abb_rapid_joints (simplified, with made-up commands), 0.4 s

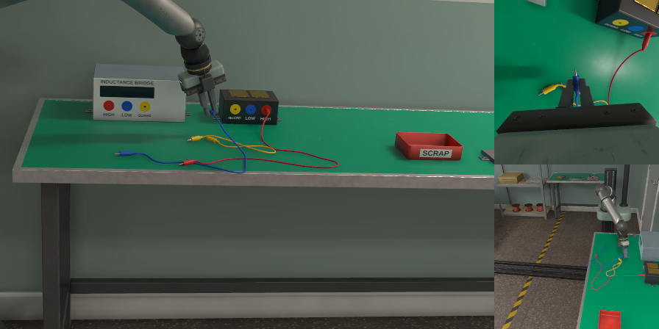R joints 14 63 42 77 -48 37 -67, 722 156 76, 29 19 -94, 91 25 34, 11. Torso joints 522. Base. Camera 511 -1925 666, 14 93 -33, 99 -13 7
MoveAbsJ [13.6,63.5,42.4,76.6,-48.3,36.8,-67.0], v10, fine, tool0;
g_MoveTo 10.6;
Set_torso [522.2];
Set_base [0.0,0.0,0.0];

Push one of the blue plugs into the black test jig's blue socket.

MoveAbsJ [2.9,72.1,38.2,56.8,-51.6,31.4,-56.9], v300, fine, tool0;
g_MoveTo 0.0;
